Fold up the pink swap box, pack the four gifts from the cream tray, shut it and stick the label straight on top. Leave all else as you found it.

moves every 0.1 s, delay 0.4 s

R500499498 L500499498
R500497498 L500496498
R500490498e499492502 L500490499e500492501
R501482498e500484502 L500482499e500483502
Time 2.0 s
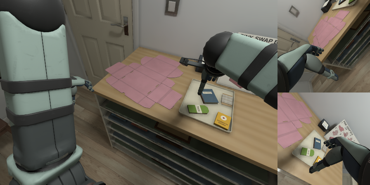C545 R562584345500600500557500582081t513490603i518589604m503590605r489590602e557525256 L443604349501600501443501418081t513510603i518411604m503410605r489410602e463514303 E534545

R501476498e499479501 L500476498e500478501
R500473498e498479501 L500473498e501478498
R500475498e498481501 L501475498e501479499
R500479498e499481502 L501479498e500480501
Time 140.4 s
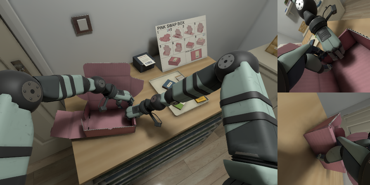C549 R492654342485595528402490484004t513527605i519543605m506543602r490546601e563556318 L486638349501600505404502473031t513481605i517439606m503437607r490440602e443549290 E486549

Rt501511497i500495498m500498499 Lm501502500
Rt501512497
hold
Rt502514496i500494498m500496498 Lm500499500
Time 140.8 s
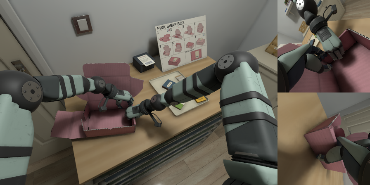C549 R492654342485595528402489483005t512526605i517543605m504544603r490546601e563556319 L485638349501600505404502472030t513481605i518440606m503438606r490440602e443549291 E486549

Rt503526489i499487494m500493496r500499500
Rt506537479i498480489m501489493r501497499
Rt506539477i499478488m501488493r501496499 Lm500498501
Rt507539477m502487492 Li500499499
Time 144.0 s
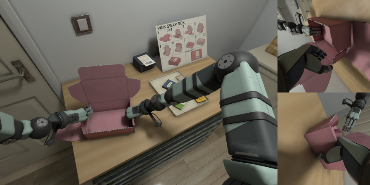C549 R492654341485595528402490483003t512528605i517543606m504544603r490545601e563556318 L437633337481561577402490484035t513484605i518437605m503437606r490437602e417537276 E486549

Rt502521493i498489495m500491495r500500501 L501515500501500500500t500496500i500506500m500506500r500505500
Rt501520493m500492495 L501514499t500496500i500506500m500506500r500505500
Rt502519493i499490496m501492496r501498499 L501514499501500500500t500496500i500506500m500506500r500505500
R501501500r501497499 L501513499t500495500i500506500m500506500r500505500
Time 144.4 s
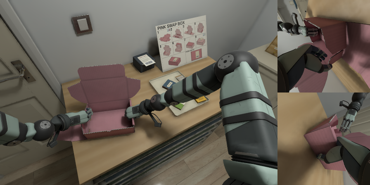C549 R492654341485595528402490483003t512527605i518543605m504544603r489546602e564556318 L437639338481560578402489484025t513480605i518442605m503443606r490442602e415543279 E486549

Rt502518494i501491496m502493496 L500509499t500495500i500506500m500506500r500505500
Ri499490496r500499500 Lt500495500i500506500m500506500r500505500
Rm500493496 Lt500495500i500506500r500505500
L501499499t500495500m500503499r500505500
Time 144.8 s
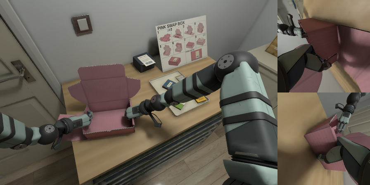C549 R492654341485595527402490483004t511527605i516543605m502544603r489546602e564556318 L437646338481559579402489484013t513475605i518449606m503450606r490448602e414549281 E486549

L502502499t500494498i500504498m500503498r500507500
L503505498498500500500t501488495i499506497m500505497r500506500
L503506497496500499500t502482492i499508496m500505497
L502508497494499499500t503481492i499506497r500503499
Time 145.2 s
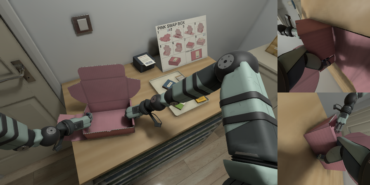C549 R492654341485595528402490483004t512527605i518543606m505544603r490545602e564556318 L437648338481559579402489484003t513471605i518455606m503456606r490453602e414552282 E486549

L501509498493499499500t503479492i500506497m501504498
L501510498492499499500t503480493m501503499r501503498
L500511499492499499500t504480493
L500513499492499499500
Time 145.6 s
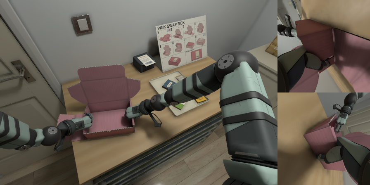C549 R492654341485595528402490483004t512527605i519543606m504544603r490545602e564556318 L438649338481561577402490484000t512471605i517460605m503459605r489459603e414552283 E486549

L499515498493499500500t504480493i499507497m500504499
L499516498494500500500
L499515498496500500500
hold
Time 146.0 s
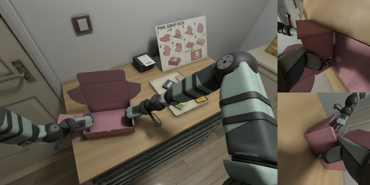C549 R492654342485595528402490483004t512527605i519543606m504544603r490545602e563556319 L439651338482568571402490484000t510471605i518461604m504460604r490460602e417551284 E486549

hold
R501501500t502515495i498492496m500494497
R502500500t501506499i499496499m500498499r500499500
R502499500t500499500i501500500m500501500r500501500
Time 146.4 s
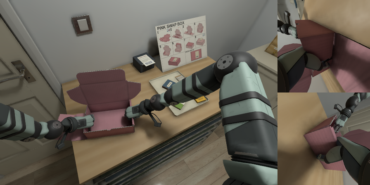C549 R492654342485595528402490484004t512527605i519543606m504544603r490545602e563556319 L439653338482573566402490484000t508472605i518462604m504461604r490461602e418551285 E486549

R502499500i501500500
R502497500498501498500t500499500i501501500r500501500 L498512497
R502495500497503497500t500499500m500500499r500501500
R501495500497503496500t500498500i500502499m500502499r500502500
R501495501497503496500t500495500i500508499m500506500r500505500
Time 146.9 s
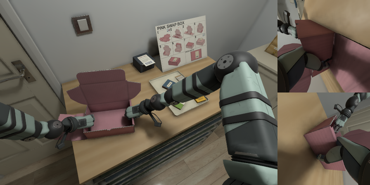C549 R492654342485595528402490483006t512526605i518544606m504545604r490546603e563556319 L439653338482573566402490484000t508472605i518462604m503461604r490461601e418551285 E486549

Rt500493500i500514498m500512501r500509499
R500498501t500494499i499519496m500513501r500508499
Rt500497500i499511499m500508501r500508500
R499500500t501500500i499502501m500502501
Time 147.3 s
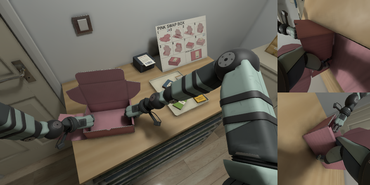C549 R492652342489596525401493486009t512525605i519546607m504547604r490548603e562554319 L439653338482573566402490484000t508472605i518463604m504461604r490461601e418551285 E486549

hold
hold
R498501501i500498500
hold
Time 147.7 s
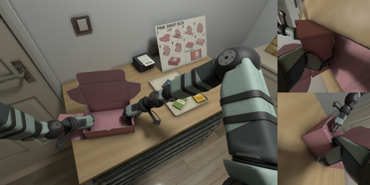C549 R492651342492597524401494488031t512518605i518563603m504560605r489557602e561552318 L439653338482573566402490484000t508472605i518463604m504461604r490461601e418551285 E486549

hold
hold
R498489502499500497500
R498478504497500495500e497482494
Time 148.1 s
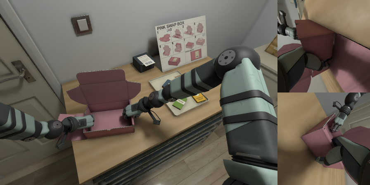C549 R492652342492597524401494488028t513519605i518560605m504559606r489560602e561552318 L439653338482573566402490484000t507472605i518463604m504461604r490461601e418551285 E486549

R501472503493499495500e502481492
R506471502489499496500
R510471501486499497500
R510473500486499498500
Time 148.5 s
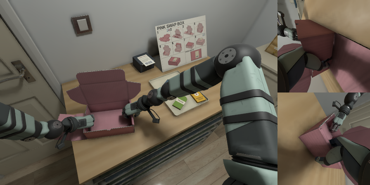C549 R492648343494597523401497488028t513519605i518560605m504559606r489560602e560551318 L439653338482573565402490484000t508472605i518463604m504461604r490461601e418551285 E486549

R506487500491499499500
R501502500
R499509500
R499509500
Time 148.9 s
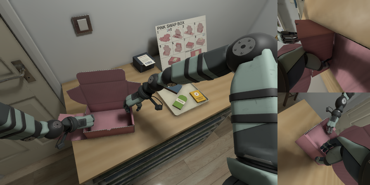C549 R495636343499600506401500487028t513519605i518560605m504559606r490560602e562543314 L439653338482573565402490484000t508472605i518463604m504461604r490461601e418550285 E486549

hold
hold
Rm499500500
hold
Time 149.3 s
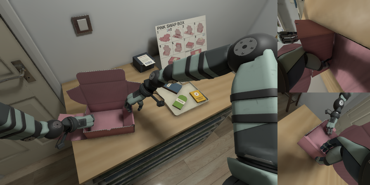C549 R496636343500600501401500487028t513519605i518560605m504559606r489560602e563543314 L439653338482573565402490484000t508472605i518463604m504461604r490461601e418550285 E486549

R500502500
R499504500
R499507500
R499508501
R500509501m500498499
R500510501
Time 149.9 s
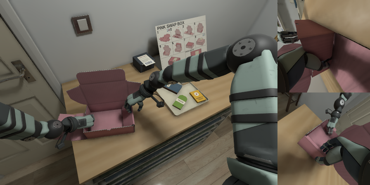C549 R496637342500600501401500486028t513519605i518560605m503560605r490560602e563544315 L439653338482573565402490484000t508472605i518463604m504461604r490461601e418550285 E486549

R501510500i499499500
Rm501498500
R502505501
hold
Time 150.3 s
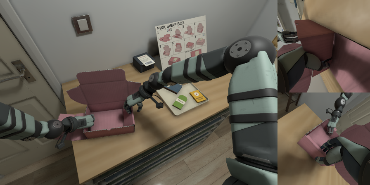C549 R496639343499600501401499486029t513519605i518560605m503561605r489560602e562545316 L439653339482573565402490484000t507472605i518463604m503461604r490461601e418551285 E486549

Ri500498500
R502502500
R501495500i500497500
R500487500m500497501r500500499
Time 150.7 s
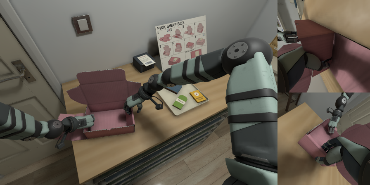C549 R496640343499600501401499486029t513519605i517561605m503561605r489560602e562546316 L439653339482573565402490484000t507472605i518463604m503461604r490461601e418551285 E486549

R502485501
R504489501
R503499500i501501500m500501500
R500507501r500500501
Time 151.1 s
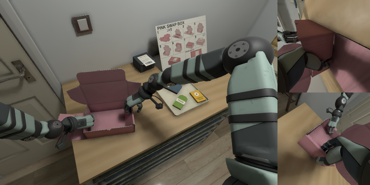C549 R496639342500600501401500486029t513519605i517561606m504561605r489560602e562545315 L439653338482573565402490484000t507472605i518463604m504461604r490461601e418550285 E486549

R499507501i500501500
hold
R500504500m499504501
hold
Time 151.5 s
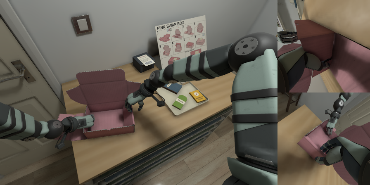C549 R497636342500600501401500487027t513519605i518559605m504558606r489560601e563543314 L439653338482573565402490484000t508472605i518463604m504461604r490461601e418550285 E486549

R500504500m499505502
R500507500m499506502
R500511500
R500515500m499507503
R501517501m499508505
R502516501m499509506
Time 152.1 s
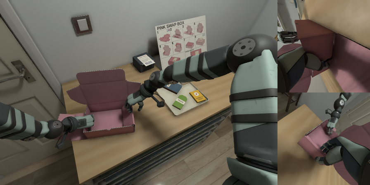C549 R497636343499600501401499486027t513519605i517559605m503557604r489560602e563543315 L439653339482573565402490484000t508472605i518463604m503461604r490461601e418551285 E486549

hold
R504515501498501497500m499512507
Rm499514508
Rm499515508
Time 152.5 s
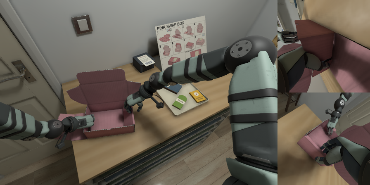C549 R496638343498600502401498486025t513519605i517559605m503554600r489560602e563545316 L439653339482573566402490484000t507472605i518462604m503461604r490461601e418551286 E486549

R504517501m499517509
R504519501m499518509
Rm499519509
hold
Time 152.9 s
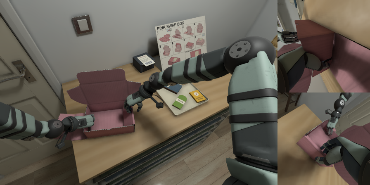C549 R495638343497600501401498486025t513519605i517559605m504553600r489560602e562545316 L439653339482573566402490484000t507472605i518462604m503461604r490461602e418551286 E486549

Rm499519509
hold
Rm498519509
R505519501m498520509
R506520501
R507522501
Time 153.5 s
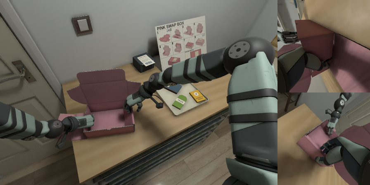C549 R495638344497600502401497486025t513519605i517559605m504554600r489560602e562546317 L439653339482573566402490484000t507472605i518462604m503461604r490461602e418551286 E486549

R508523501m498521509
hold
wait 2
R505512501t500497500i500503500m498524508r500503500 L498510498499500499500t503489497i499503499m500501499r500501500
R504501501i500504500 L498507498499500498500t501500500i500499500m500501500r500501500
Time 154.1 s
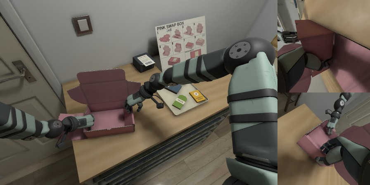C549 R495638344496600502401496486025t513519605i517559605m504555600r489560602e563546317 L439653340482573566402490484000t507472605i518462604m503461605r490461602e418551287 E486549

R500492501m498525507 L498505499500500498500t500501500m500499500r500499500
R492485500500501498500 L498502499501500498500
R473488498503501499500i500499500m500504500 L497499498501500497500t501499500i500497501m500498500r500498500
R459494496506501500500i500499500m501486497e474499504 L498496497501500497500t501499499m500498500r500498500
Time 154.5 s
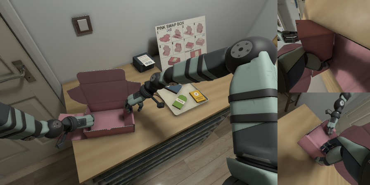C549 R496637343497600501401498486030t513518605i517562606m503558603r489562602e563545316 L439653339483574565402491484000t507473605i517462604m503461604r490461602e418551286 E486549

R454503496507501500500m502484497e469506506 L499494497498500497500t502503499i500491502m500494500r500494500
R458510497506501501500m501489498 L500492498494499496500t504505499i501483502m500489500r500488501
R472524498504500501500m500495499 L500490498489498496500t504508500i501481502m500487501r500485501
R485537499t499501499m500498499 L500488498484498495500t503508500i500484500m500486501r500491500
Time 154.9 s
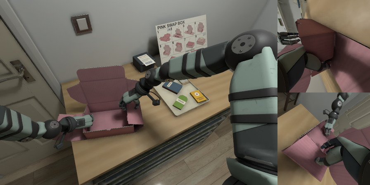C549 R490633342499600503401500488042t513516605i517563605m502577609r489563602e561541312 L439652337485575565401495484002t507476605i517463604m503460604r490460602e416551283 E486549

R497545500 L500487499482498495500t502509500i500486499m500487500r500491500
R505553500t497498501 L501486501482498495500t501510500i500488499m500488500r500490500
R498501505500500501500t500495502i500501500m500501500r500501500 L500504503503500501500t501508500i500490500m500490500r500489500
R498501504t499495502 L499511503r500491500
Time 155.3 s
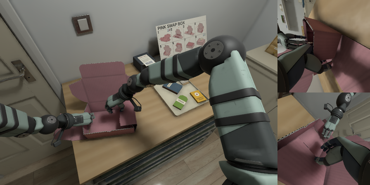C549 R474638342498599511401500488032t514519604i517563605m503563606r489563602e548545316 L439649337489583555402498483021t511481604i518447606m503448605r490447602e417547283 E486549

Rt498494501 Lt501501500
Lt500499500
L502499497t500498500
Lt500498500
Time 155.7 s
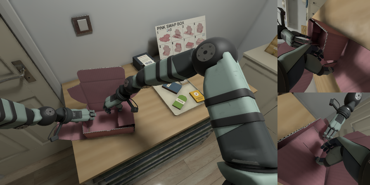C549 R471638343500599512401501488034t513516604i517563605m503563605r489564602e544546316 L438648336490588547402499482045t512491604i518433605m503434605r490435602e418544282 E486549

Rt498498501
R503504501t498497501i500501500m500501500r500501500
R506498500499500502500t498493501i500505500m500505500r500505500
R510490500497500504500
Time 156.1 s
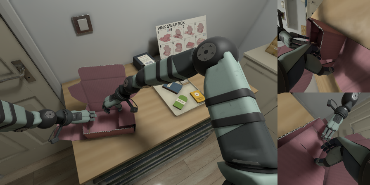C549 R471638342499599512401500488037t512514604i517564605m503564605r489564602e545546316 L439647336490587548402499482046t512491604i518432606m503432605r490432602e418544282 E486549

R514482500496500506500t499493500i500503500m500503500
R517477500495500508500t499496499
R520472499493500511500t500499499
R523469499491501513500t501503499
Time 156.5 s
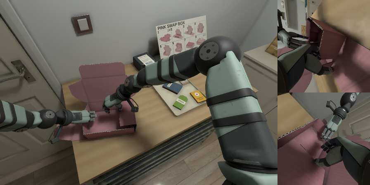C549 R472636342497599511401499488042t512511605i517566605m503566605r489567602e546545315 L439648336490587548402499482046t513490604i518432606m503432605r490432602e418545281 E486549

R518478499494500510500t502504500
R508491499
hold
hold
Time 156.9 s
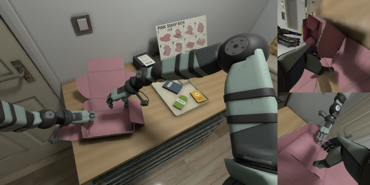C549 R479626341484599502402484490049t511506605i517568605m503568605r489569602e558543314 L439648336490587548402499482046t513490604i518432606m503432605r490432602e418544281 E486549

hold
hold
hold
R502500498
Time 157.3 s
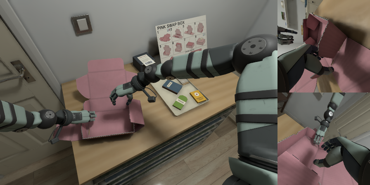C549 R482622341478597498403478490045t513510605i517568605m503568605r489569602e566543313 L439648336490587548402499482046t513490604i518432606m503432605r490432602e418544281 E486549

hold
hold
R499500499500500499500i500501500m500501500 L500499500499501500500
R490504497503500495500t500496500i500504500m500504500r500504500 L497494507497502499500t500496500i500504500m500504500r500504500
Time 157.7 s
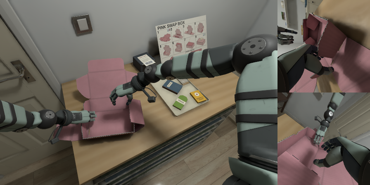C549 R482622341478598498403478490045t513510605i517568605m503568605r489569602e566543313 L439648336490587548402499482046t513490604i518432606m503432605r490432602e418544281 E486549

R481509496506500490500t500493500i500508500m500508500r500507500 L495488514495502498500t500495500i500505500m500505500r500505500
R475511495508500487500t500491500i500509500m500508500r500508500 L494487517494502498500t500495500i500505500r500505500
R475511495508500487500i500506500m500506500 L494490516495502499500t500496500i500506500m500505500r500505500
R477514495507500488500 L496493514497501499500t500496500i500506500m500505500r500505500
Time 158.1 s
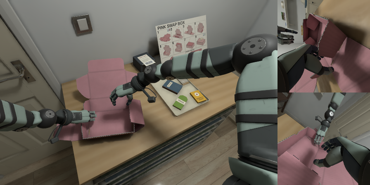C549 R482622341479598499403479490046t513510605i517568605m503568605r489569602e566543313 L438647336491588547401499483045t513490604i518432606m503432605r490432602e418544281 E486549

R480518496506500490500 L498495513t500496500i500506500m500505500r500506500
R484527497504500494500 L499497513t500496500i500506500m500505500r500505500
R489535497 L499498513t500496500i500507500m500505500r500506500
R496537498e489529511 L499498513t500496500i500507499m500505500r500506500
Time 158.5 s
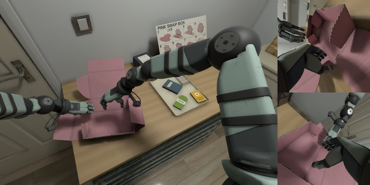C549 R472627340498600510401499489063t512502605i518577606m503577605r489577603e550539312 L436643344494591540401500486034t513484604i518439606m503438605r490438602e418545281 E486549

R500533499 L500498512t500496500i500507499m500505500r500506500
R501529499 L500498507t500496500i500506500m500505500r500506500
R501526498 Lt500496500m500505500r500506500
R501518498 Lt500495500i500505500m500505500r500506500
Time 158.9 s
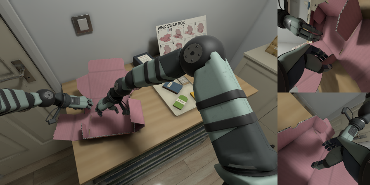C549 R466641339506599514401508489064t513501605i518577606m503578605r489577602e537544313 L435642350495592540401500486022t513480604i518447606m503444605r490445602e418548283 E486549

R501512498 Lt500495500i500506500m500505500r500506500
R501509499 L501499499t500495500m500505500
R502511499 Lt500495500m500505500
R503511500 Lt500497499i500502499m500500499r500502499
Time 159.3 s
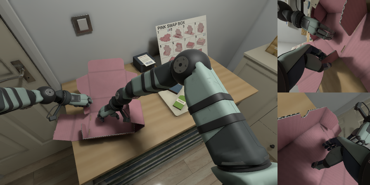C549 R466653339506599514401507489064t513501605i518577606m503578605r489577602e534554316 L435641353495592540401500486011t513475605i518453606m503450605r490452603e418550283 E486549

Ri501503500 Lt501491497i499505498m500501499r500503499
R503511500500501497500 Lt501485494i499508496m500502498r500504498
Ri501503500 Lt502484493i499509496
Ri501504500 Lt502484494i499510496m500503498r501504498
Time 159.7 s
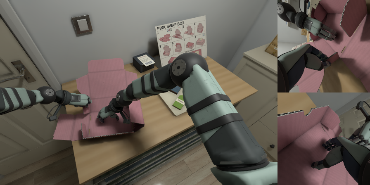C549 R464655340503599514401504489063t513501605i517575605m503578605r489577602e533557318 L435641353494591540401500486002t513471605i518458606m503456605r490456603e417551284 E486549

hold
Ri501504500
Lm500503499
Ri501505500 L498500501
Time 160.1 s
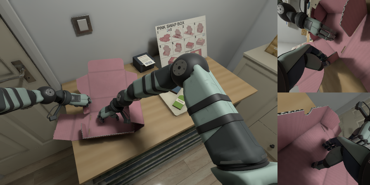C549 R464655340502599514401503489063t513501605i517576605m503578605r489577602e534557318 L435641353495591540401500486000t513469604i517459605m503456604r489457603e417551285 E486549

hold
hold
R502510499i501505500
hold
Ri501506500 L500500496
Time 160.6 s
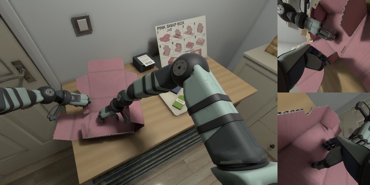C549 R464655340502599514401503489064t513501605i518576605m503578605r489577602e534557318 L434641353495591540401500486000t512470604i516459605m503457604r490457603e417551285 E486549

L501499490
Ri500506499 L503500485
L503501483
Ri500505499 L503503482
L503505483
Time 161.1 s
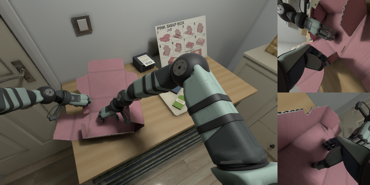C549 R464655340502599514401503489064t513501605i518576606m503578605r489577602e534557318 L435641353495591540401500486000t512470604i516459605m503457604r490457603e417551284 E486549

L503506484
Ri500503500 L502508485498500500500m501502499r500502499
L502510487496500499500
Ri500502500 L501511489495500499500
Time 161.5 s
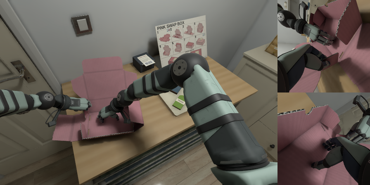C549 R464655340502599514401503489065t513501605i518579605m503578605r489577602e534557318 L436642347494591541401500486000t512469604i516459605m503457604r490458602e417547283 E486549

L500512491494500499500
L500514492493500499500
Ri500501500 L500515495492500499500
L500518495491500499500
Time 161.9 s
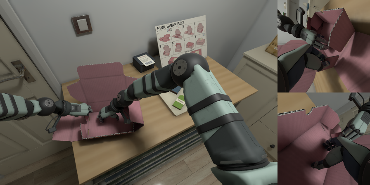C549 R464655340502599514401503489065t513501605i518579605m503578605r489577602e534557318 L437645341495592539401500486000t511469604i516459605m504458604r489457602e418546282 E486549

Ri500501501 L500520496491499499500
L500520497491499499500t507485495i501510496r500502499
Ri500500501 L500517498492500499500
L500513498
